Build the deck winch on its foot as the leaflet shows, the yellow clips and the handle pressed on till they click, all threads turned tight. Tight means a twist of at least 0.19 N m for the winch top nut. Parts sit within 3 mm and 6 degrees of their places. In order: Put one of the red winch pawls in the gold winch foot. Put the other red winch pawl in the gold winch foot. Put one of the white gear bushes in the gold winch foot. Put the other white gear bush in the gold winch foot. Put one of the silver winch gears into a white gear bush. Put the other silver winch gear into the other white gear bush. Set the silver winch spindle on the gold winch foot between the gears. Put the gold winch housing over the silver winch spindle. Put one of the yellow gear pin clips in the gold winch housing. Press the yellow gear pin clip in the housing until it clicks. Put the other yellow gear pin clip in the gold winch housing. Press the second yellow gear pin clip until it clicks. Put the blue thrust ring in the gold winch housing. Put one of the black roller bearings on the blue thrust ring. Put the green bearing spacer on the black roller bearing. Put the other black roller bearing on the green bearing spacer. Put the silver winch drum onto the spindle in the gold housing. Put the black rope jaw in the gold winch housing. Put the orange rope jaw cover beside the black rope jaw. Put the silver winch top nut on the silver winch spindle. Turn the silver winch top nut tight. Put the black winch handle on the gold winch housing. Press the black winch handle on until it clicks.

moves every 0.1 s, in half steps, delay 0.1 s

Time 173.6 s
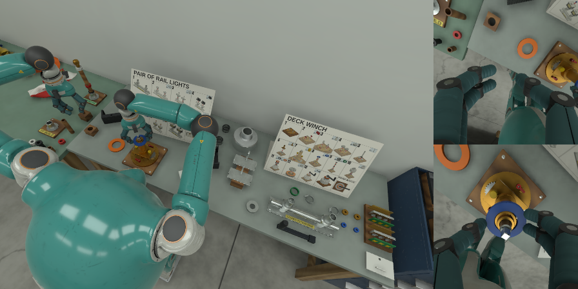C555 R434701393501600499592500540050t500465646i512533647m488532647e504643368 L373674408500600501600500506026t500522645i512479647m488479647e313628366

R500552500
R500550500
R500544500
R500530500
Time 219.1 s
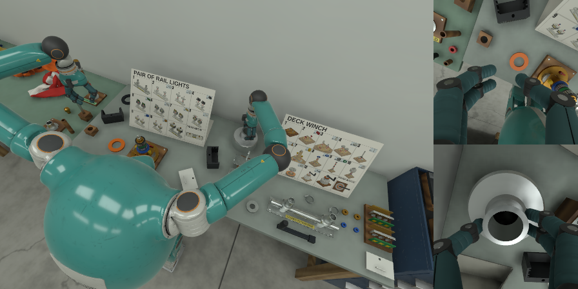C555 R558716422500600500514500401051t500465645i512533647m488532647e564651347 L379674422500600501600500506026t500522645i512479647m488479647e319628381

Rt500543480i500467488m500467488
R500496500i500465488m500466488
R500480498t500542481
R500466500
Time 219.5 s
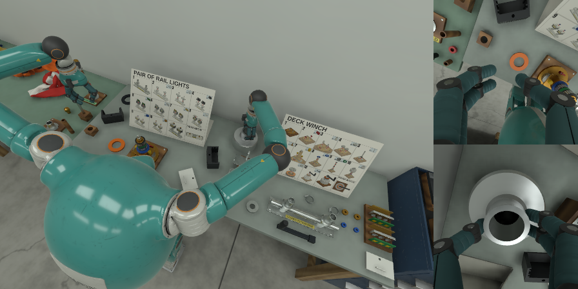C555 R558716422500600500514500401047t500467644i512533646m488532646e564651347 L379674422500600500600500506026t500522645i512479647m488479647e319628381

R500468502
R498482500
hold
hold
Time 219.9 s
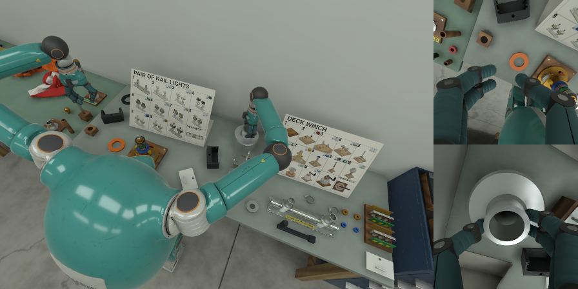C555 R558711422500600500514500401047t500468644i512533646m488532646e564649347 L379674422500600501600500506026t500522645i512479647m488479647e319628381

R479482490500496500500
R455464479500492500500
R434448471500482500500
R423444465500474500500
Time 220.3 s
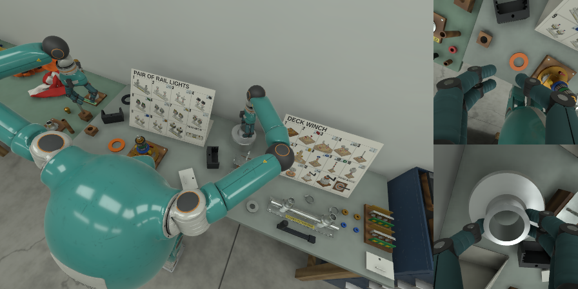C555 R552707419500600500518500402047t500468644i512533646m488532646e565647345 L379674422500600501600500506026t500522645i512479647m488479647e319628381

R415440464500468500500
R413440464500468500500
R414438462498468500500e494466499
R416438462498468500500e491466502
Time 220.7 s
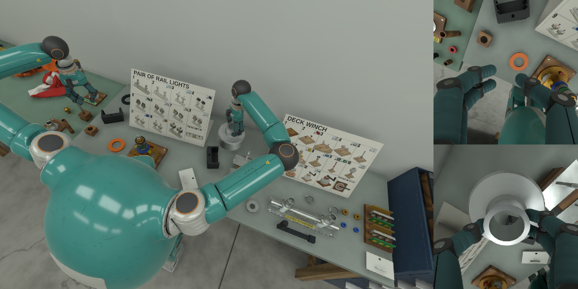C555 R534695411500600501540500408047t500468644i512533646m488532646e565641343 L379674422500600500600500506026t500522645i512479647m488479647e319628381

R413440464500468502500e486468510
R411442465500468502500e483470515
R408440469500468500500e478470522
R410444469498468500500e473470527
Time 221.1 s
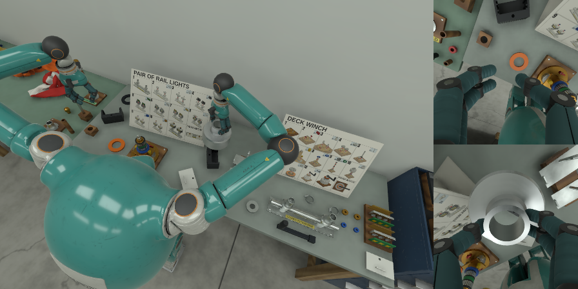C555 R516683403500600501561500421047t500468644i512533646m488532646e563634344 L379674422500600500600500506026t500522645i512479647m488479647e319628381

R407442473500466502500e466468532
R405446474500466502500e461470535
R402450480500468500500e451470544
R401454484500468500500e443470546
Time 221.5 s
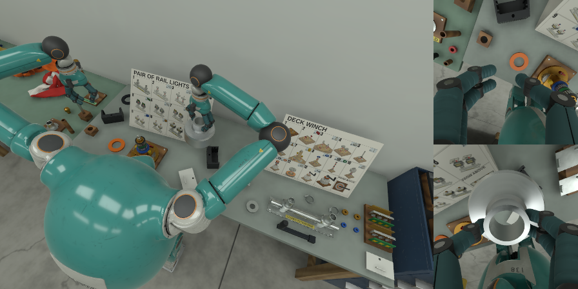C555 R496672397500600501579500438047t500468644i512533646m488532646e556628351 L379674422500600501600500506026t500522645i512479647m488479647e319628381

R396466489500468500500e436476551
R393474494500468500500e427478552
R391488496500468502500e423486553
R391492496500468502500e420488548
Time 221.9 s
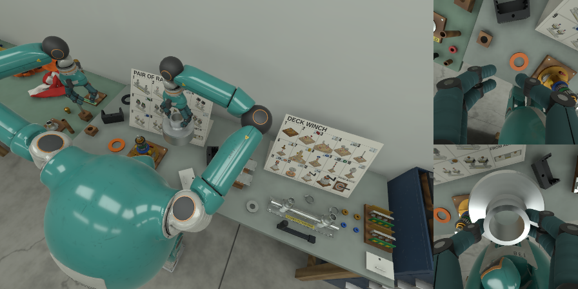C555 R474666395501600500591500459047t500468644i512533646m488532646e542623362 L379674422500600500600500506026t500522645i512479647m488479647e319628381

R391500494500468500500e414492545
R392502492502470500500e411494538
R394506492502474500500e413496533
R400508492500478500500e414498527
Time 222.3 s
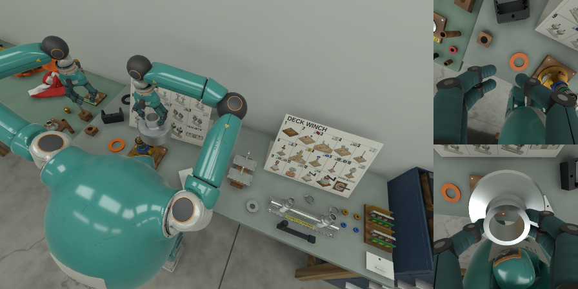C555 R450666394500600501598500481047t500468644i512533646m488532646e524621372 L379674422500600501600500506026t500522645i512479647m488479647e319628381

R418508493e430500517
R440506495502496502500e450498509
R468522498e476508508
R490538500e497516507
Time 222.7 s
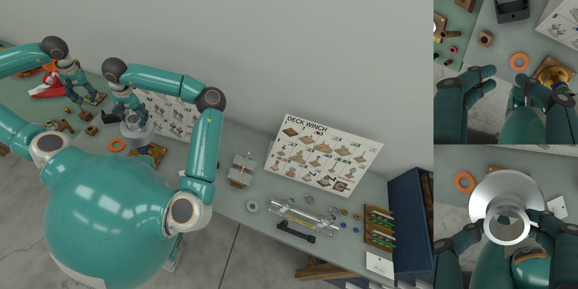C555 R434669392500600501599500488047t500468644i512533646m488532646e508621376 L379674422500600500600500506026t500522645i512479647m488479647e319628381

R502546500
R502548500500500500500
R500552498
R500550500
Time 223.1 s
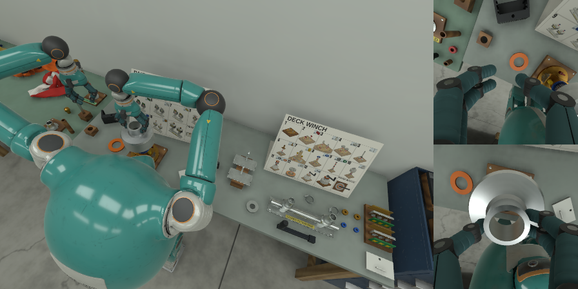C555 R434680393500600500599500488047t500468644i512533646m488532646e508626378 L379674422500600500600500506026t500522645i512479647m488479647e319628381

R500544500
R500536500
R500520498
hold
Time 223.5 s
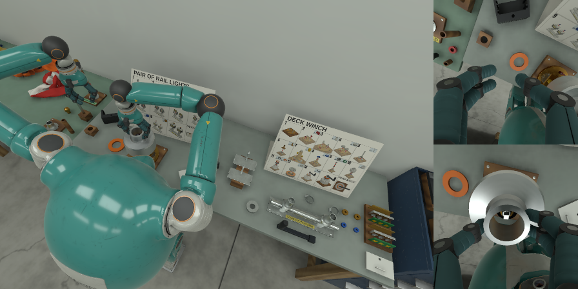C555 R434690393500600500599500488047t500468644i512533646m488532646e508631380 L379674422500600500600500506026t500522645i512479647m488479647e319628381

hold
hold
hold
R502504502
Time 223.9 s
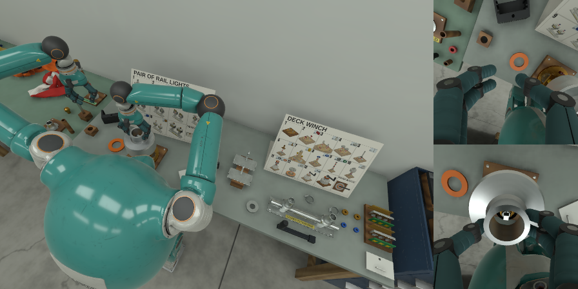C555 R434690392500600501599500488047t500468644i512533646m488532646e508632380 L379674422500600500600500506026t500522645i512479647m488479647e319628381

R501510504500500498500
R502512502
R500508502
R500508500
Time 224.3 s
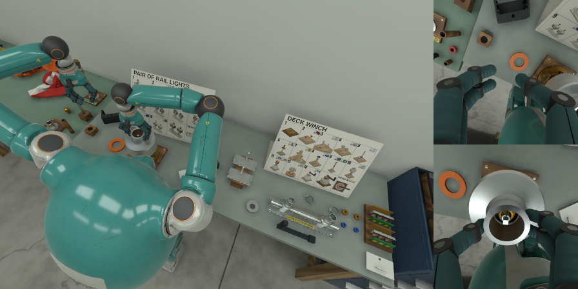C555 R434693393501600501599499488047t500468644i512533646m488532646e508633380 L379674422500600500600500506026t500522645i512479647m488479647e319628381

R500508500
hold
hold
hold
